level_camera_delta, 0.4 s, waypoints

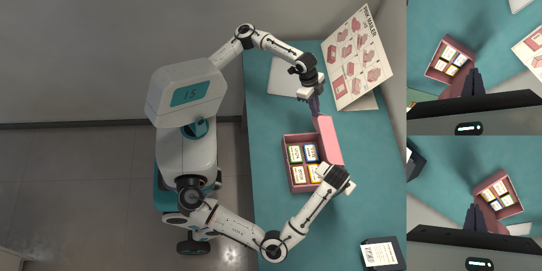R 418 1255 472, 27 91 31, -73 -2 68, 2. L 397 1254 767, 30 91 -27, 64 2 77, 2. Base. Camera 2329, -5 88 47, 100 5 0

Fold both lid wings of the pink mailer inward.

R491500513499534501498 L492501486501465501498 B500500500
